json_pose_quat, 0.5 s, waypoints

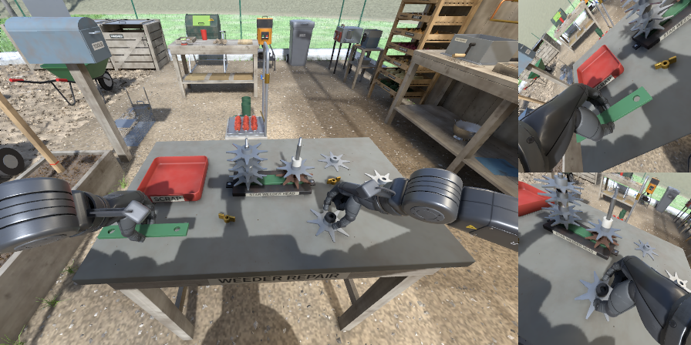R 452 -207 32, -3 34 -94, 100 9 0, 26, tips 15 18 124, 15 75 125, 7 44 74, -10 41 66, -21 39 60. L 412 239 63, 0 0 -100, -100 0 0, 25, tips 15 -26 125, 24 -66 126, 6 -67 126, -10 -43 56, -22 -42 51. Base. Head -3 34. Camera 149 -4 455, 75 -4 -66, -5 -100 1
{"right": {"position": [0.452, -0.207, 0.032], "rotation": [0.130, -0.665, -0.726, -0.117], "gripper": 0.026, "thumb": [0.015, 0.018, 0.124], "index": [0.015, 0.075, 0.125], "middle": [0.007, 0.044, 0.074], "ring": [-0.010, 0.041, 0.066], "little": [-0.021, 0.039, 0.060]}, "left": {"position": [0.412, 0.239, 0.063], "rotation": [0.001, -0.707, 0.707, 0.001], "gripper": 0.025, "thumb": [0.015, -0.026, 0.125], "index": [0.024, -0.066, 0.126], "middle": [0.006, -0.067, 0.126], "ring": [-0.010, -0.043, 0.056], "little": [-0.022, -0.042, 0.051]}, "base": [0.000, 0.000, 0.000], "head": [-0.047, 0.590]}

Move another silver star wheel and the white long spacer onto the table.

{"right": {"position": [0.467, -0.201, 0.146], "rotation": [0.128, -0.667, -0.724, -0.119], "little": [-0.022, 0.040, 0.059]}, "left": {"position": [0.412, 0.239, 0.064], "rotation": [-0.003, -0.704, 0.710, 0.000], "gripper": 0.011, "thumb": [0.018, -0.046, 0.119], "index": [0.022, -0.054, 0.122], "middle": [0.006, -0.059, 0.123], "little": [-0.021, -0.041, 0.051]}, "base": [0.000, -0.001, 0.000], "head": [-0.049, 0.589]}
